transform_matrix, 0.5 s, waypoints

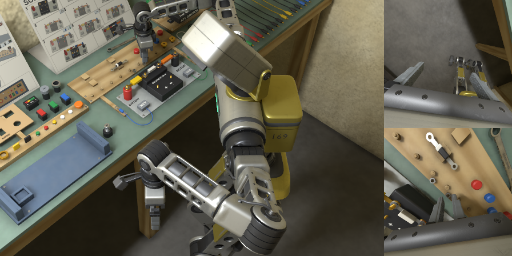R 337 -478 909, 0 0 -100, 26 -97 0, 19. L 293 312 1115, 0 0 -100, 0 -100 0, 110. Base. Camera 277 1031 2279, -6 -64 -76, -100 5 4
right matrix: 0.967 0.256 0.005 0.337 0.256 -0.967 0.003 -0.478 0.005 -0.002 -1.000 0.909; gripper: 0.019
left matrix: 1.000 0.001 0.000 0.293 0.001 -1.000 0.000 0.312 0.000 0.000 -1.000 1.115; gripper: 0.110
base: 0.000 0.000 0.000

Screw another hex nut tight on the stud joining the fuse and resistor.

right matrix: 0.971 0.240 0.005 0.336 0.240 -0.971 0.003 -0.478 0.006 -0.002 -1.000 0.884
